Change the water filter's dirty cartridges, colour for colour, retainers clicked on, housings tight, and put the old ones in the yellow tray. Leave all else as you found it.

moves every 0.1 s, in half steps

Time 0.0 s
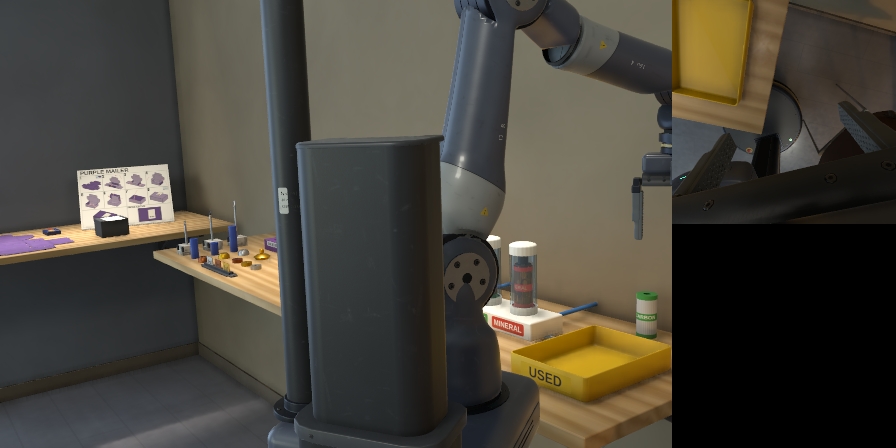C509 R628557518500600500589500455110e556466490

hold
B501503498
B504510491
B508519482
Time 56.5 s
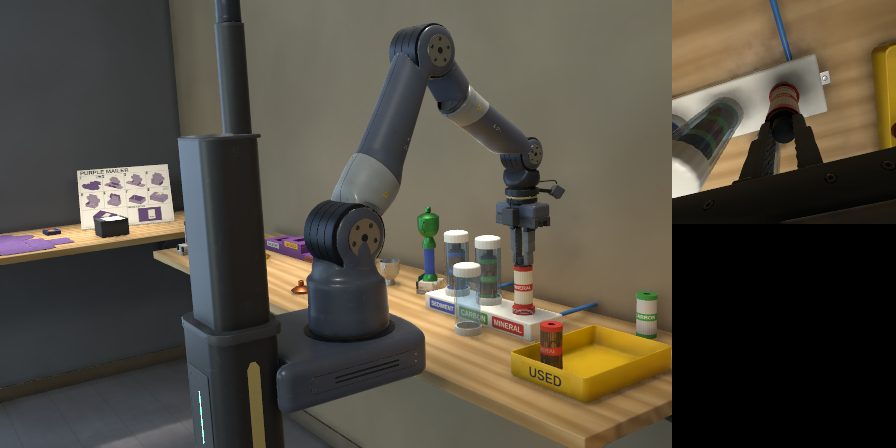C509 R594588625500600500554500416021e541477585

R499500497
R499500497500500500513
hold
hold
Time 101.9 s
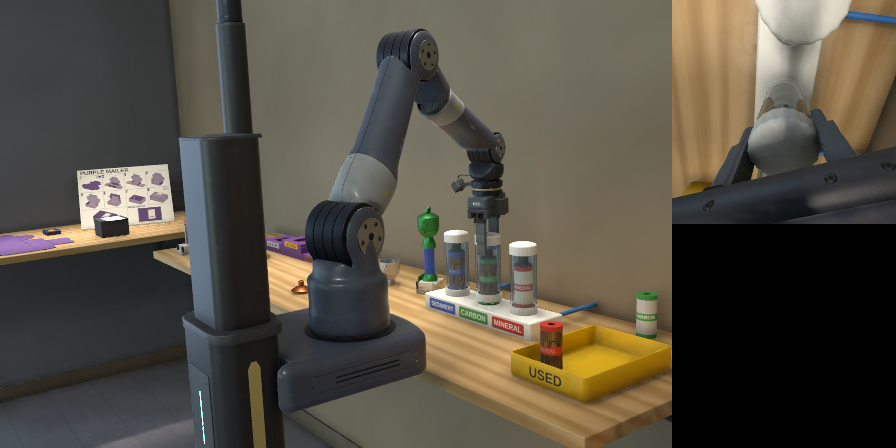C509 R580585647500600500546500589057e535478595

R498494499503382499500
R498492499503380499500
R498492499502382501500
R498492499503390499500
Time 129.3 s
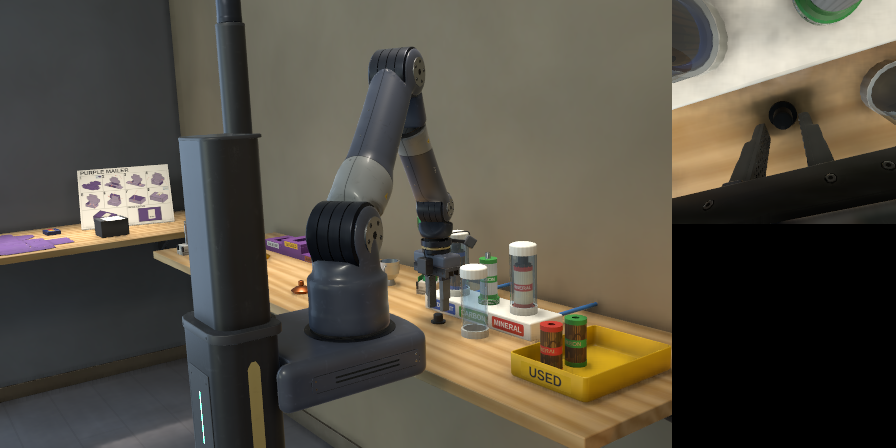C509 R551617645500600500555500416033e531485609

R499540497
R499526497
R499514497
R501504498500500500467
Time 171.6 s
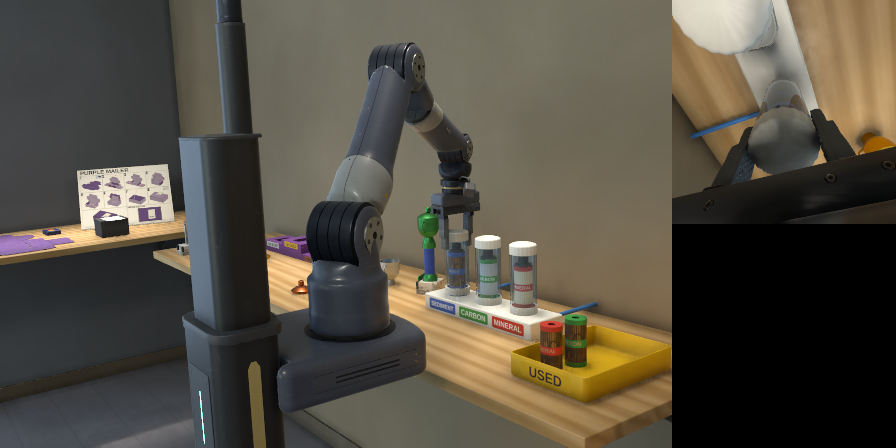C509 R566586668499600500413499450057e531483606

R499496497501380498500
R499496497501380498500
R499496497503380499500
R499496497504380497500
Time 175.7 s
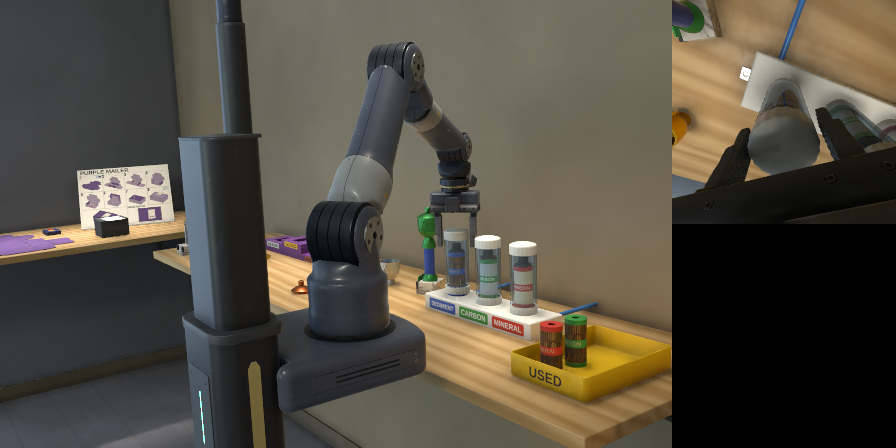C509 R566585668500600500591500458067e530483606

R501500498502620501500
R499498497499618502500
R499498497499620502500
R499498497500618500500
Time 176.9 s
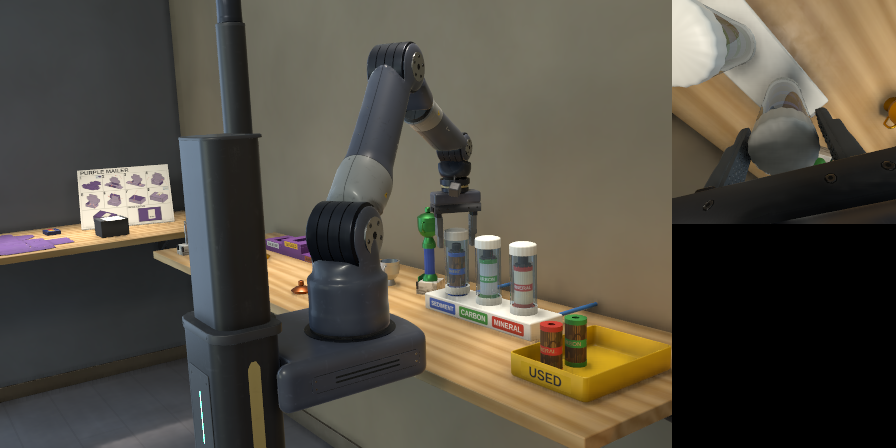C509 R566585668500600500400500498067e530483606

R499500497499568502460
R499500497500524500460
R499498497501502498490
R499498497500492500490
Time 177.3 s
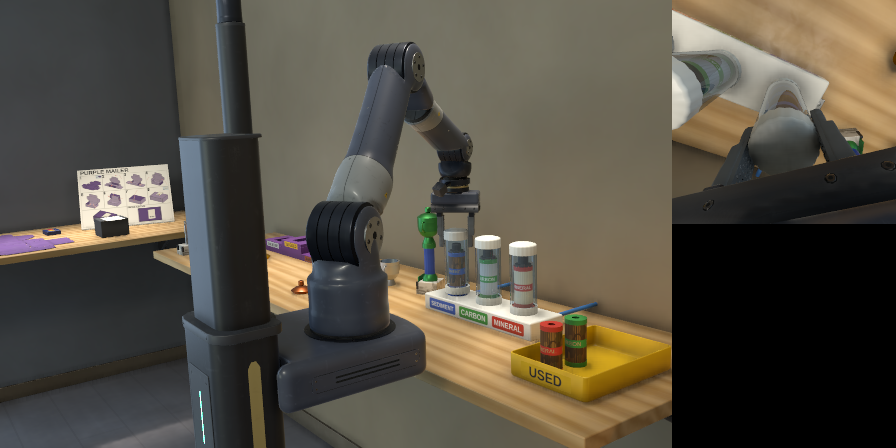C509 R566586668499600500404499528056e530483606

R501498498501450498490
R499498497501404498500
R499498497501386498500
R499498497501382498500
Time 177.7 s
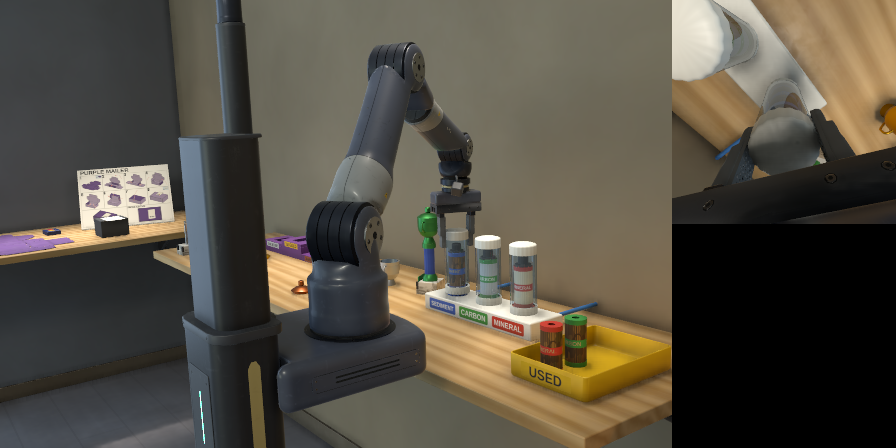C509 R566585668499600500402499481056e531483606

R498498499503382499500
R498498499503380499500
R498498499503378499500
R498496499503382499500
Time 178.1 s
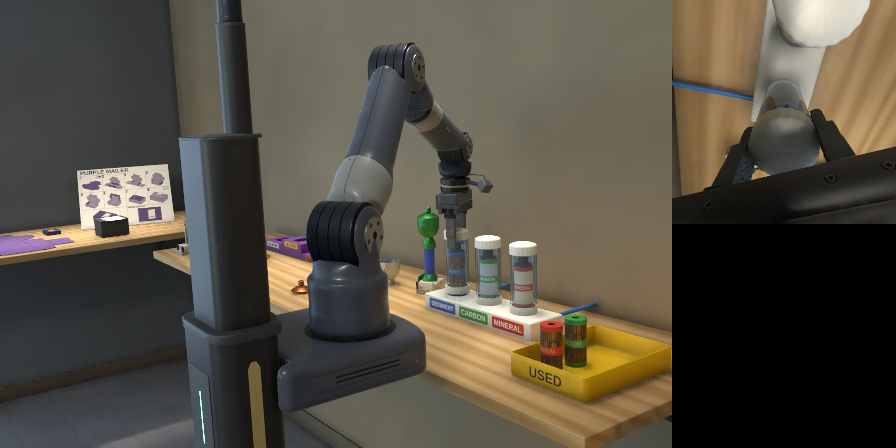C509 R566585668499600499463499407056e531483606

R498496499504380500500
R498496499504380500500
R498496499504382500500
R499496497504382500500
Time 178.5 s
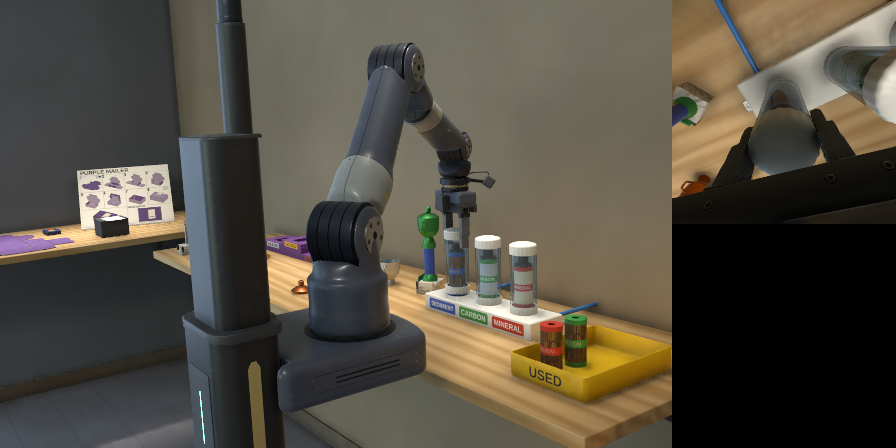C509 R566585668500600499540499408056e530483606

R499496497504382502500
R499496497504380502500
R499496497504382502500
R499496497504382502500
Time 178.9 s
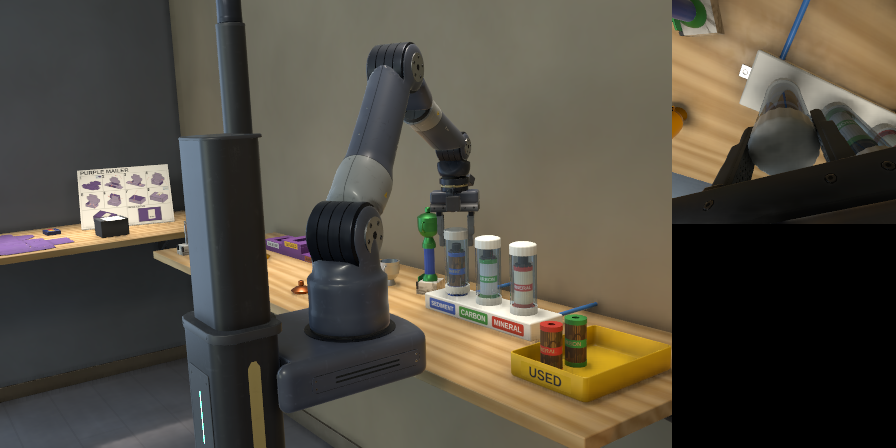C509 R566585668501600499596499473056e530483606

R499496497503382504500
R499494497501380503500
R499494497501380503500
R499494497501382503500
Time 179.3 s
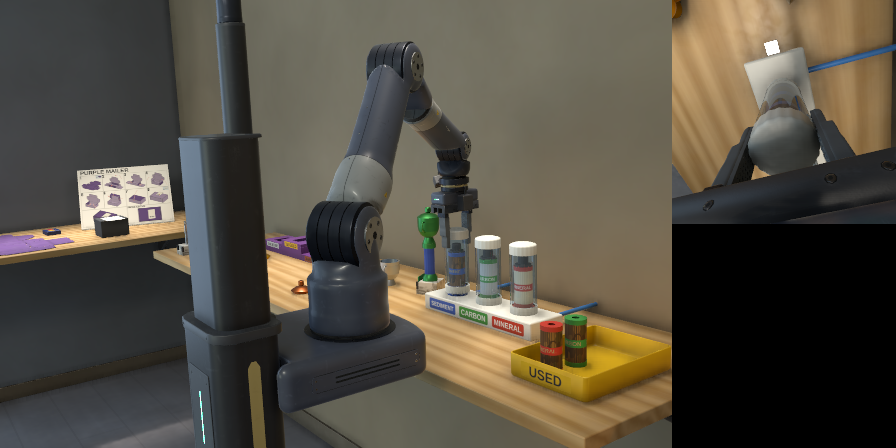C509 R566585669501600500574499567056e530483606

R499494497501380503500
R499494497499382502500
R499494497499382502500
R499494497500382500500
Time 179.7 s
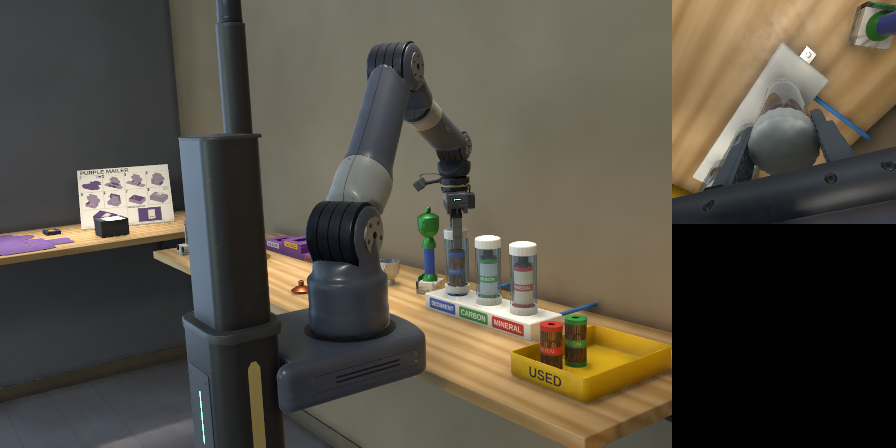C509 R566585668500600500495500600056e530483606

R499494497500380500500
R499494497500388500500
R499494497500430500500
R499494497500476500500
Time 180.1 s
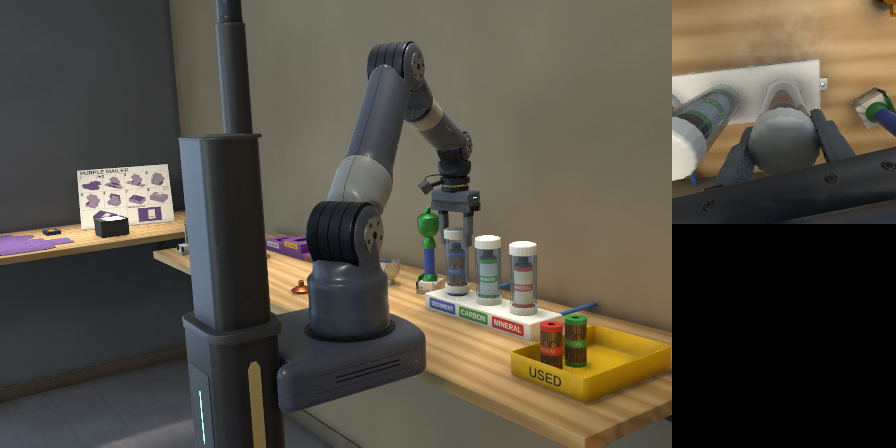C509 R566585668500600500429499570056e530483606

hold
hold
R499496497500500500511
R499500497500508500500
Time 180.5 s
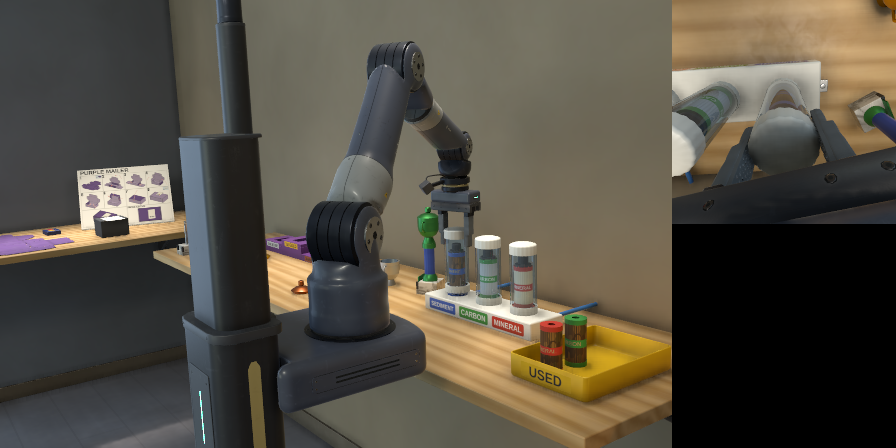C509 R566585669500600500427499569060e530483606

R499502497500550500500
R499502497499594502500
R499500497499614502500
R502498496500618500500
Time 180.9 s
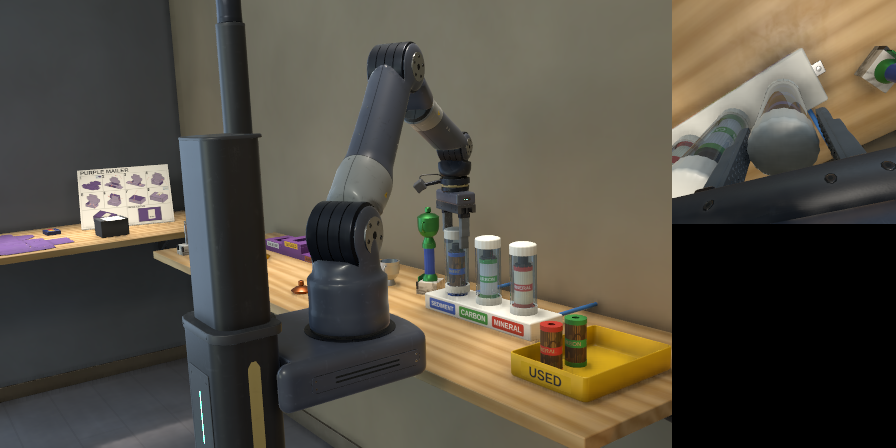C509 R566585669499600500477500597067e530483606

R499498497500618500500
R499498497499616502500
R499498497499616502500
R501498498500618500500
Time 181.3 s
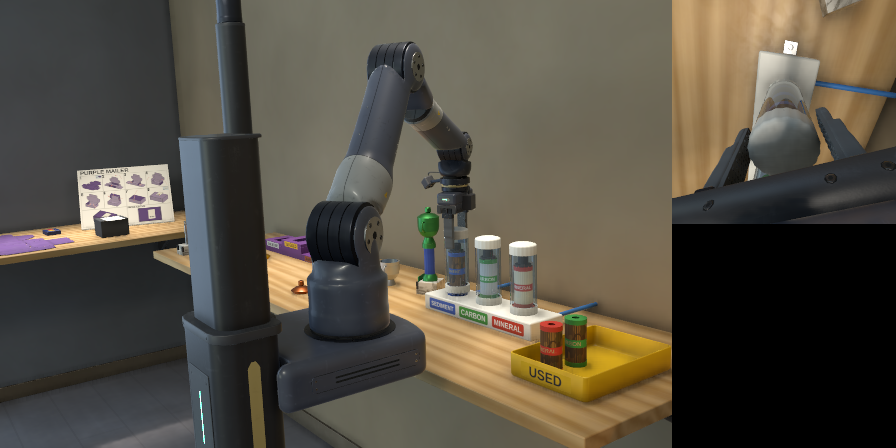C509 R566585668499600500561500579067e530483606

R499498497500618500500
R499498497499608502460
R499498497499568502460
R501500498500526500460
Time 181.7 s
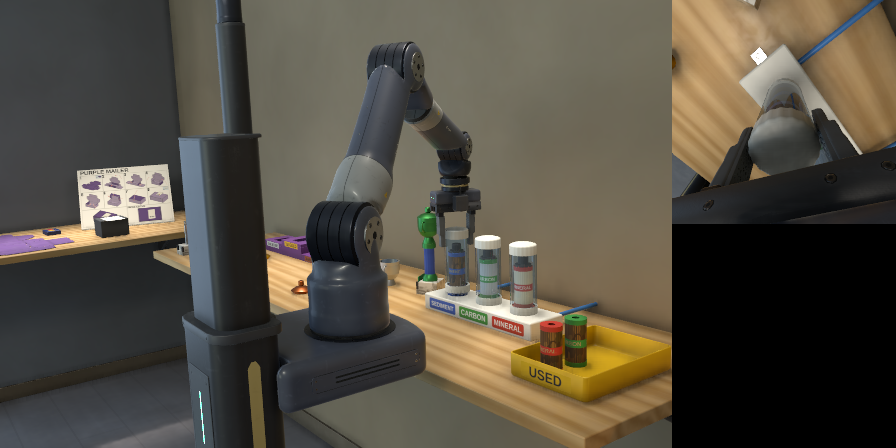C509 R566585669500600500598500521059e530483606

R499500497500502500460
R499500497500490500490
R499498497500450500490
R499498497501406498490
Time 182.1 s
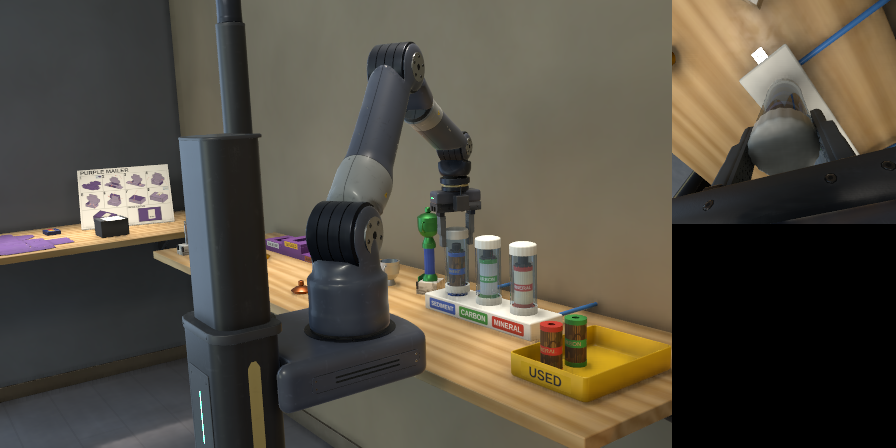C509 R566585669499600500595501532056e530483606

R499496497501386498500
R499496497501382498500
R499494497503384499500
R501494498503384499500
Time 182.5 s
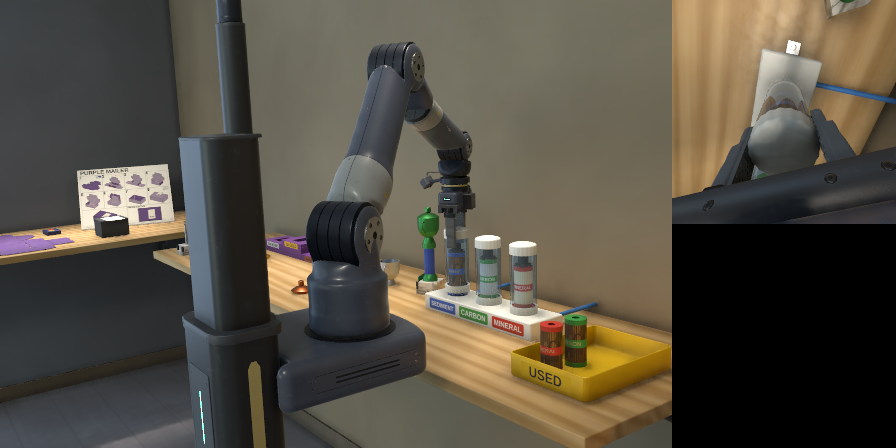C509 R566585668499600499537501593056e530483606

R501494498503382499500
R501492498503390499500
R501492498503430499500
R499496497503474499500
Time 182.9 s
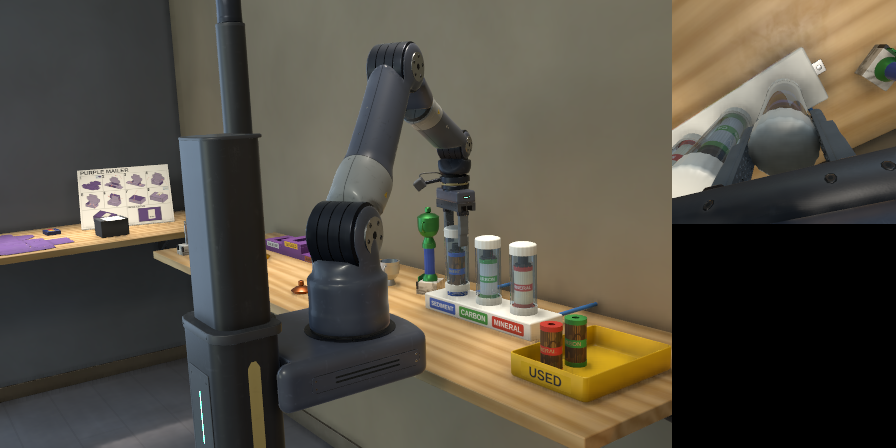C509 R566584669500600499468500595056e530483606

hold
hold
R501484498
R501466498
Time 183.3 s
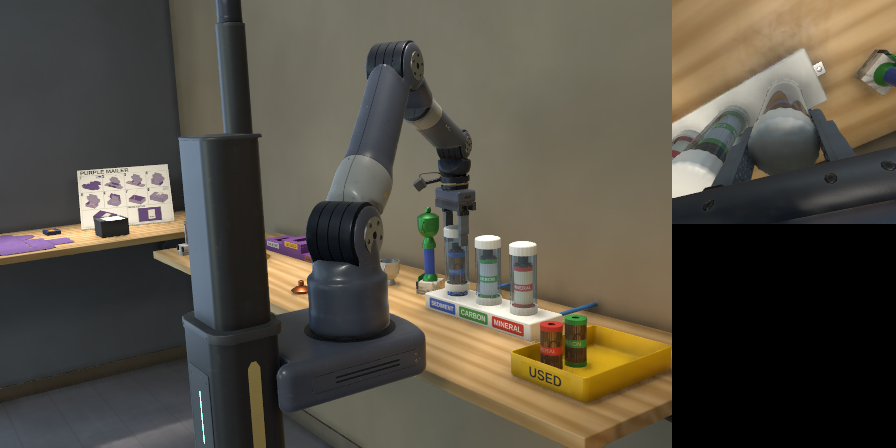C509 R566583669500600500463500593056e530482605

R499434497
R499408497
R499392497
R500396496
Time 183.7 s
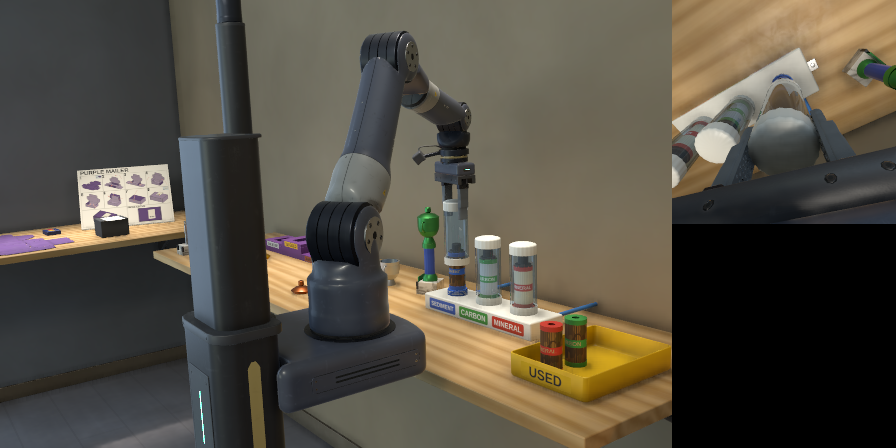C509 R566565668500600500463500593056e527478600

R500418496500508500500
R500446496499518502500
R495458488499542502500
R490460475500570500500
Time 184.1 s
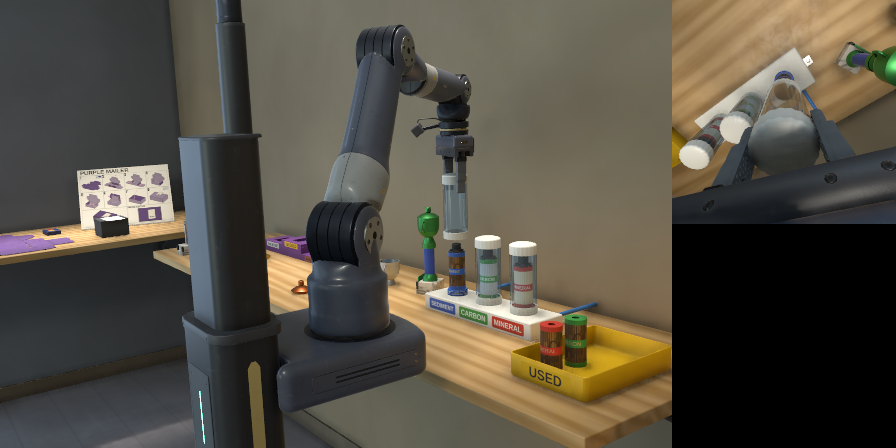C509 R565552668499600500479500598056e525475596

R480482454500590500500
R473510442499598502500
R476524445499588502500
R481526457500570500500
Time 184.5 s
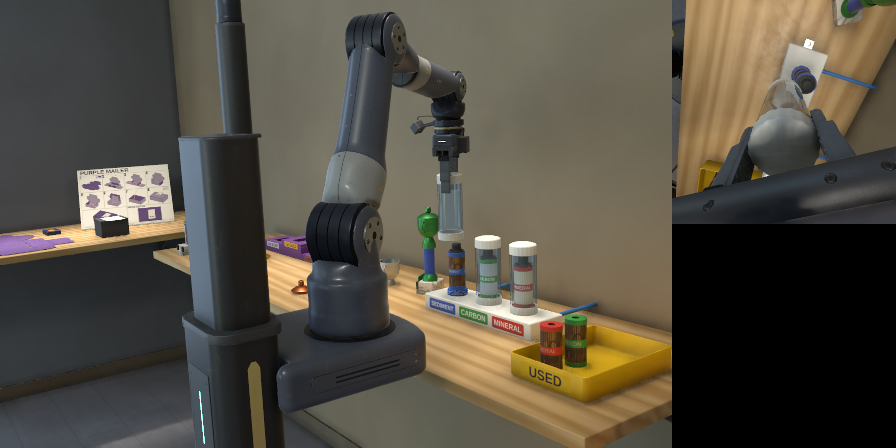C509 R561551658499600500539500592056e520470587

R484528465500564500500
R486532466500568500500
R484546461499584502500
R481558457499602502500
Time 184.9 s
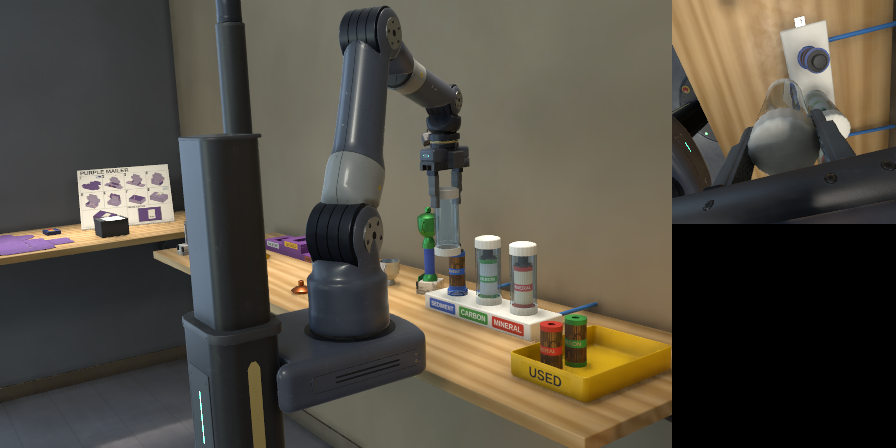C509 R557560649500600500585500553056e518468583

R484568461499612502500
R487570469500610500500
R489576477498612499500
R491578482499612502500
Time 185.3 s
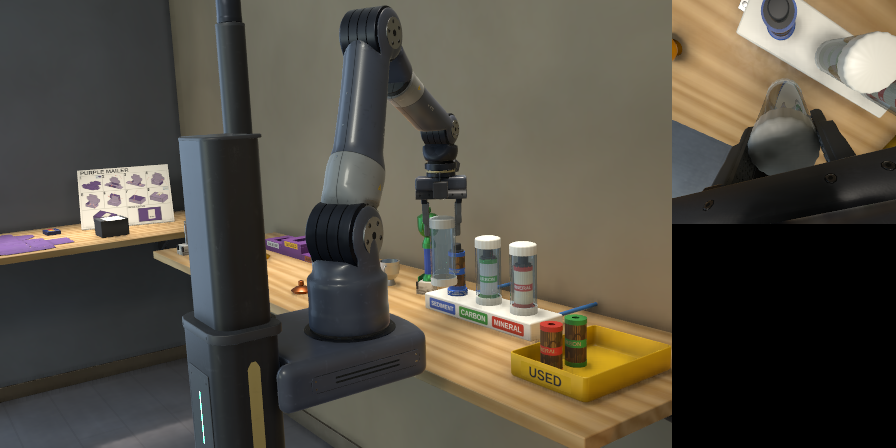C509 R554576643500600500596500472056e519469584

R495572488499604502500
R496568491500594500500
R498554495500562500500
R499542497500532500500
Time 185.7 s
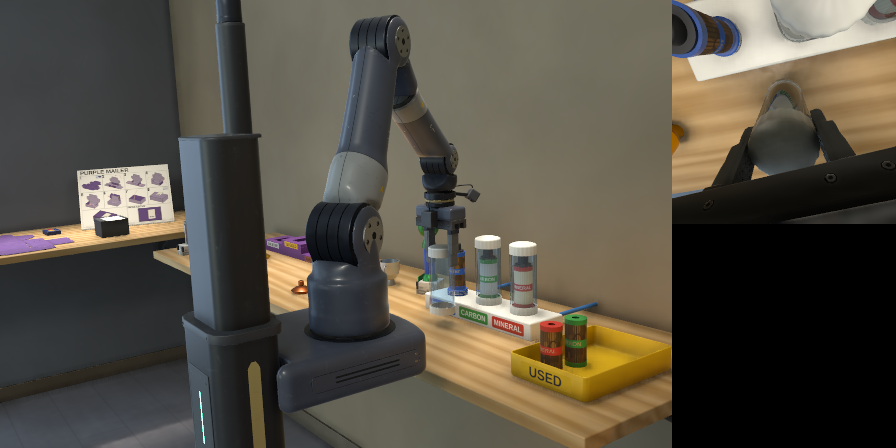C509 R553590641500600500562500421056e523472591

R501534498500512500500
R501528498
R501514498
R499504497
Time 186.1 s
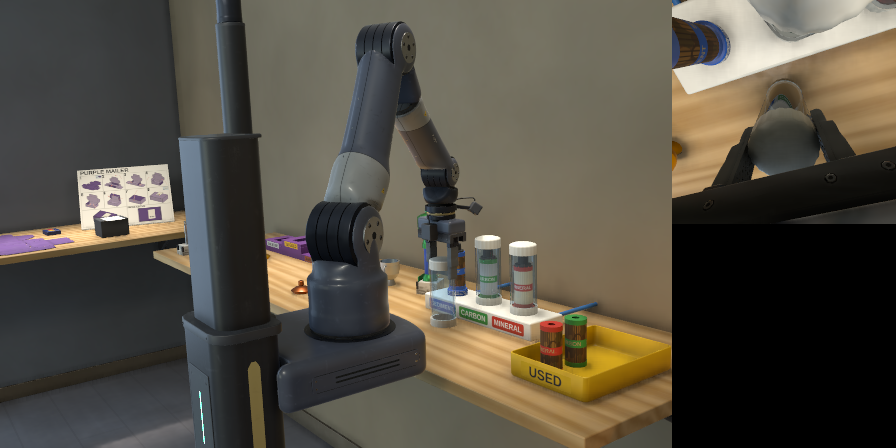C509 R554597641500600500554500416056e525475594

hold
hold
R500498500502500501516
hold
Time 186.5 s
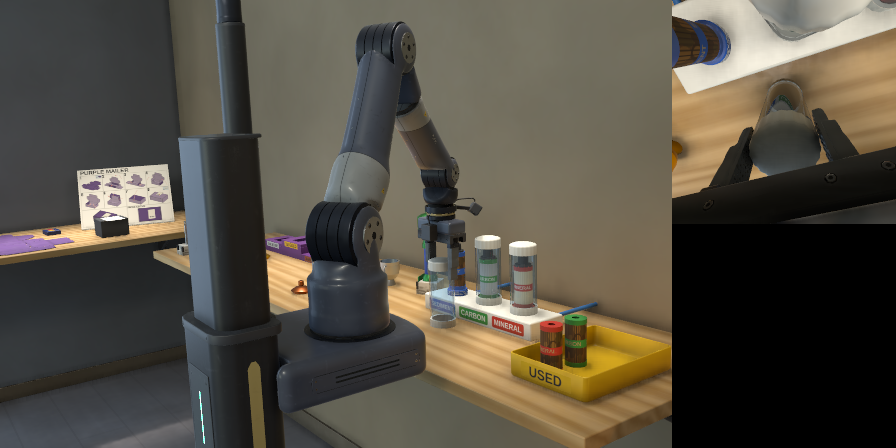C509 R553597641499600500554501416064e525475594

hold
R499496497
R499480497
R501460498
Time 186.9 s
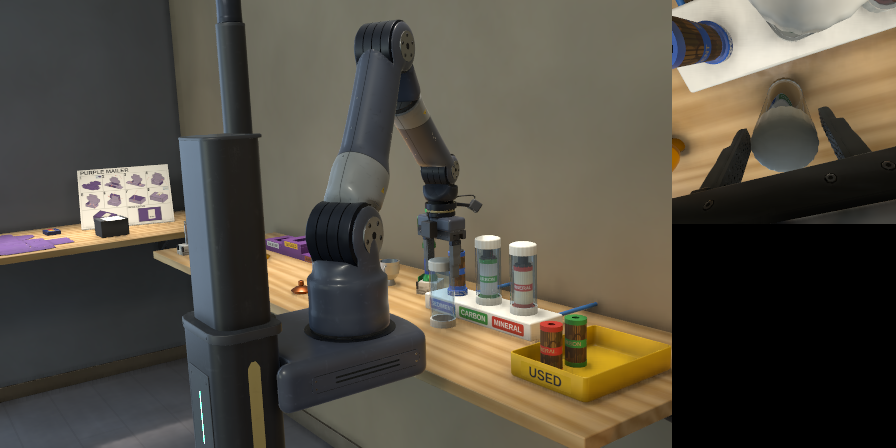C509 R553594641499600500554501416072e525474593

R502434501
R505416512
R520424541
R536446576500500500461
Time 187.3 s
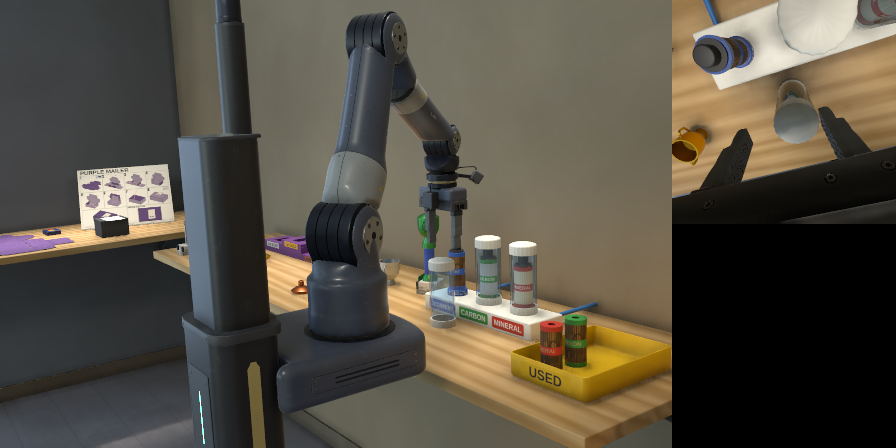C509 R556579648499600501554501416072e521471588

R546472597
R549492600
R537522579
R522548549
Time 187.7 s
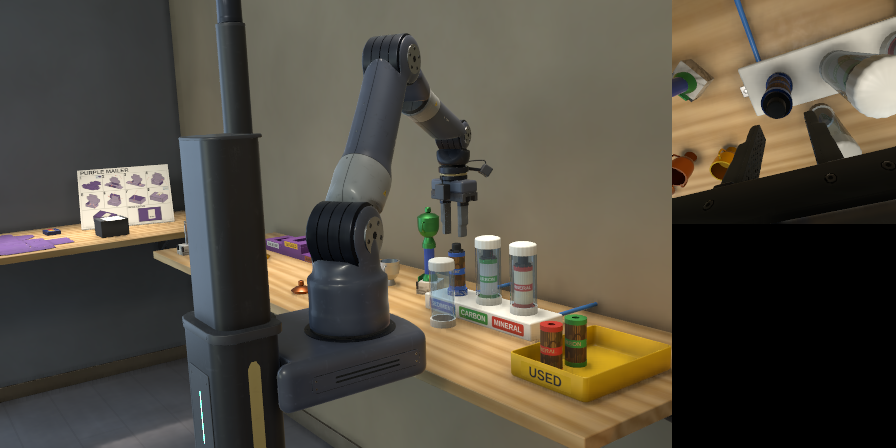C509 R565580667499600500554500416039e528479601

R510552521501500498500
R503542504
R497524496
R499506497502500501467
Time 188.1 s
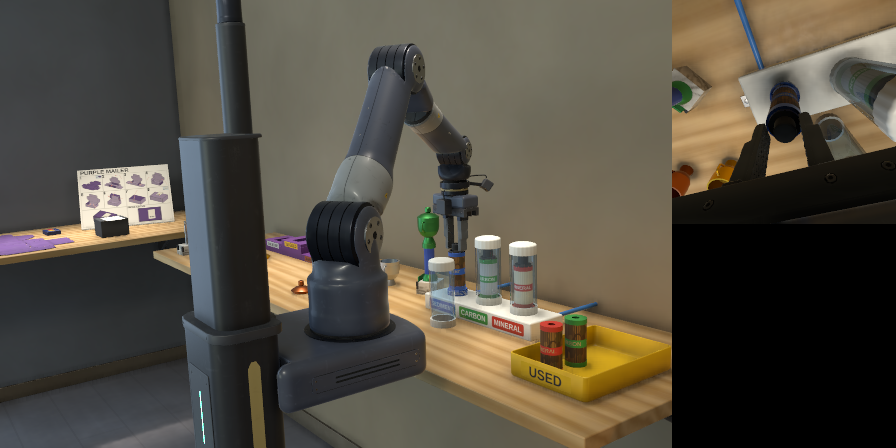C509 R566587669500600500554500416033e531484607

hold
hold
hold
hold
hold
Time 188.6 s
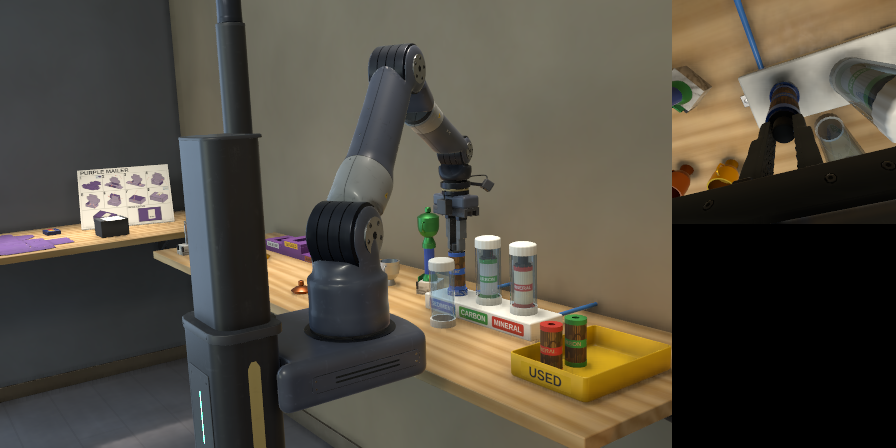C509 R566587668499600500554500416021e531484607

R499486497
R499472497
R496444498501500498500
R493428496
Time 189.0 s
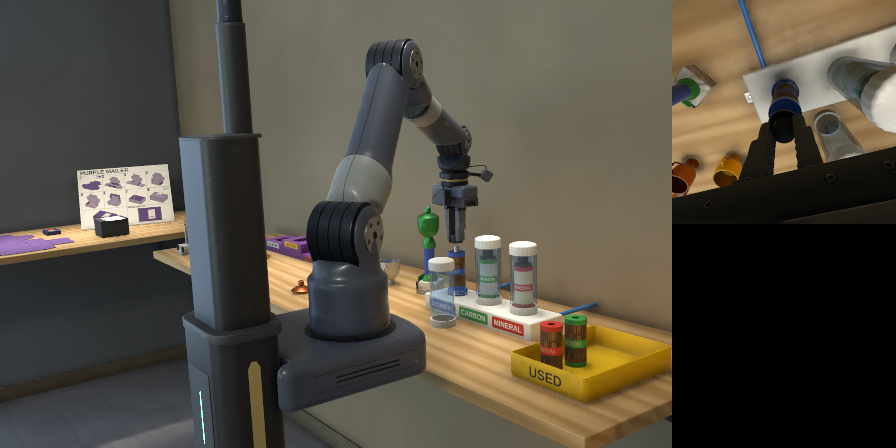C509 R566582669500600501554501416021e529482604

R479454496
R462484497
R441528497
R428566497
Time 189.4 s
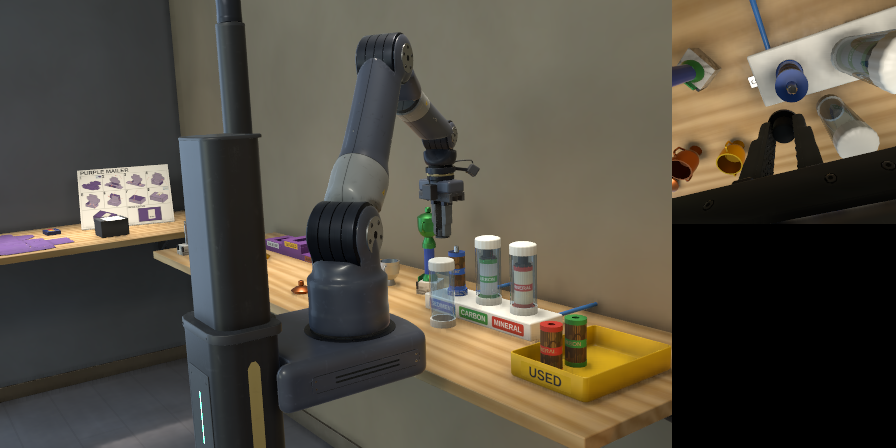C509 R555581668500600500554500416021e525479602

R426592497
R435600497
R444610497
R456612498
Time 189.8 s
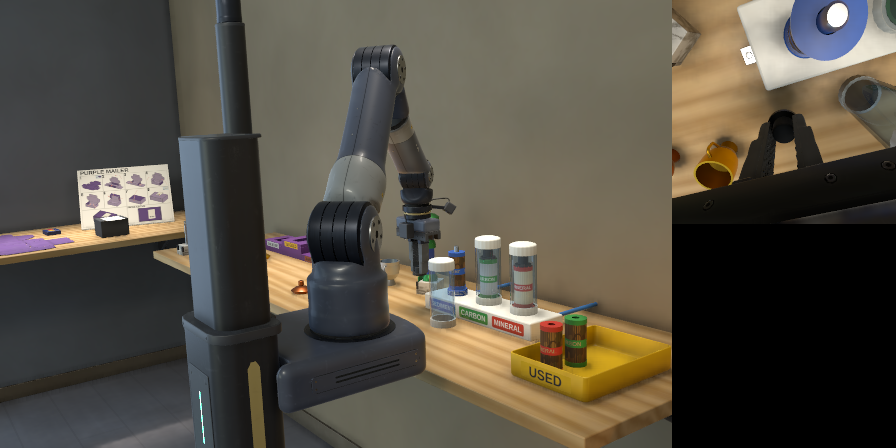C509 R542603668500600500554500416021e522483611

R472608497
R486596497
R495566497
R499540497
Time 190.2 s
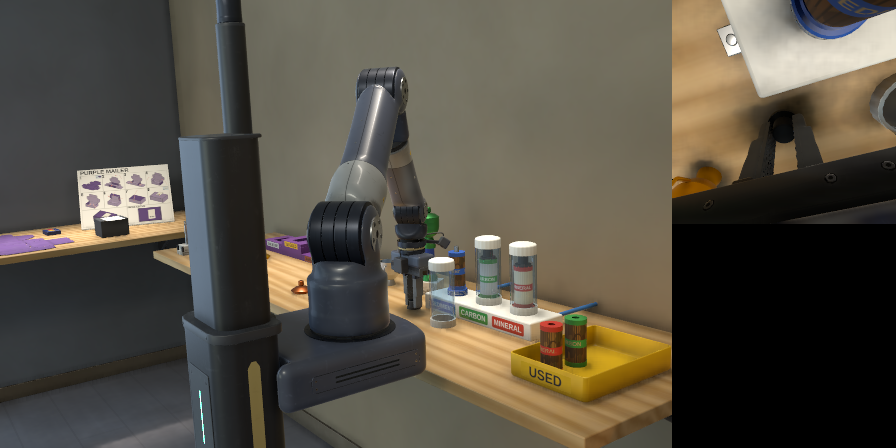C509 R539621668500600500554500416021e524493621

R501516498
hold
hold
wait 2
R499498497500500500513
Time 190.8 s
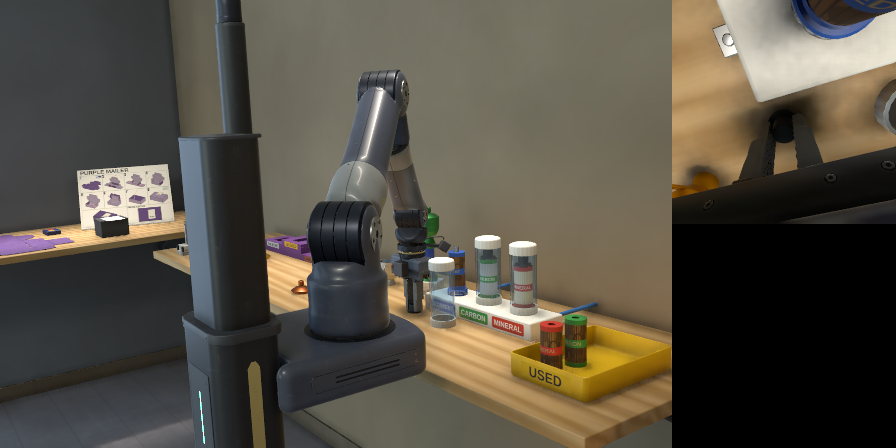C509 R539623668500600500554500416021e525495622

hold
hold
R501496498
R501482498
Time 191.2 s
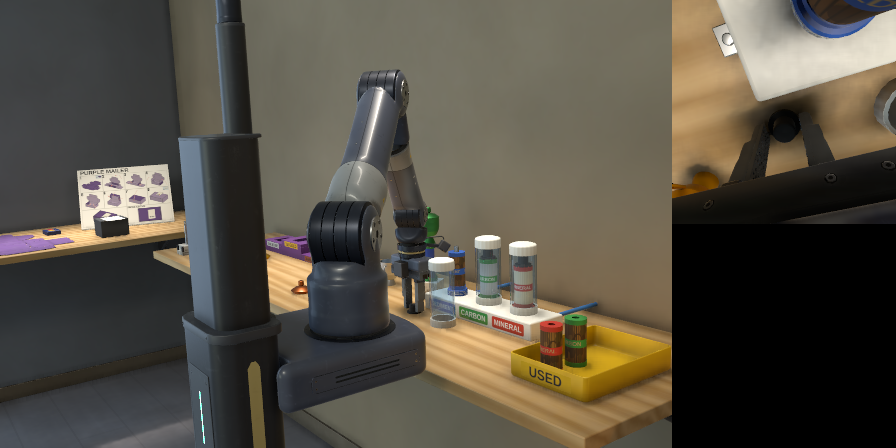C509 R539623668500600500555500416034e525495622

R501462498
R504432497
R508406497
R516390499
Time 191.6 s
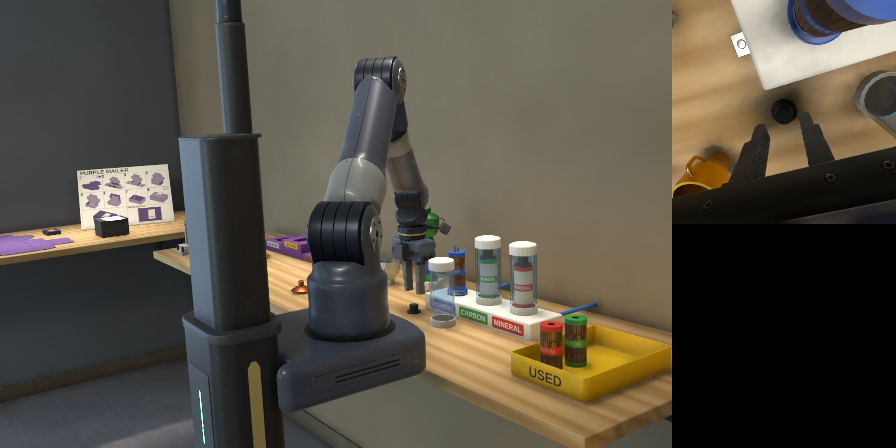C509 R540609668500600501554500416034e522487615

R528388498
R543398499
R552412499499500502522
R546438498
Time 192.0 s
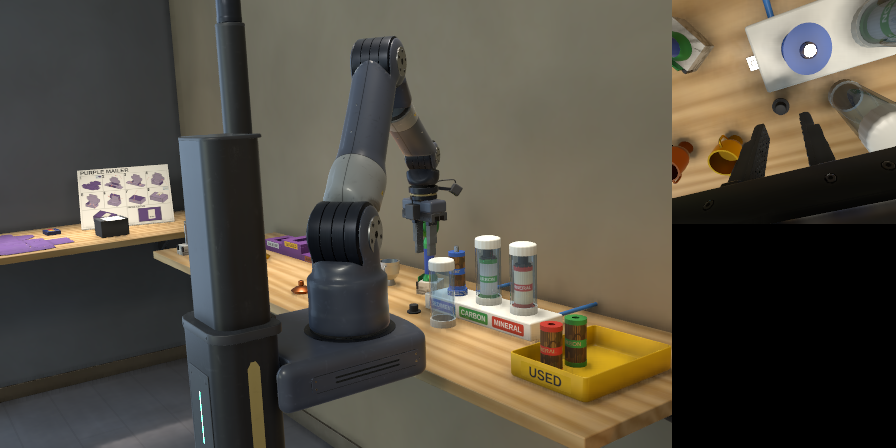C509 R547589668500600501554500416035e523479605

R541460498
R547468499
R558470500
R557494497
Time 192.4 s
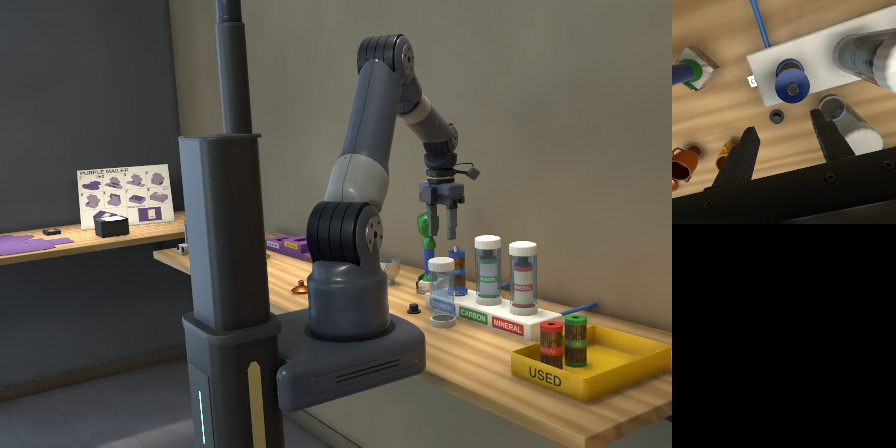C509 R559579668499600500554500416056e526479603

R546526498
R525556499
R510570498501500498500
R502562496
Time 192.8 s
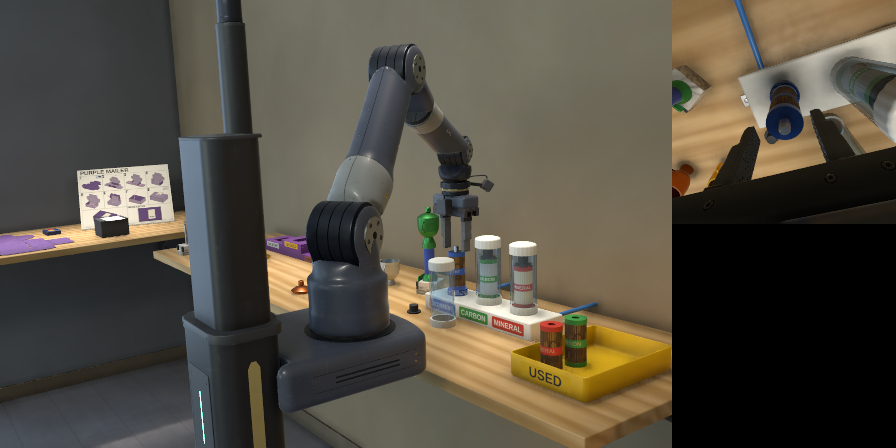C509 R566589669499600500554500416056e531484607

R499542497
R499520497
R499506497500500500480
hold
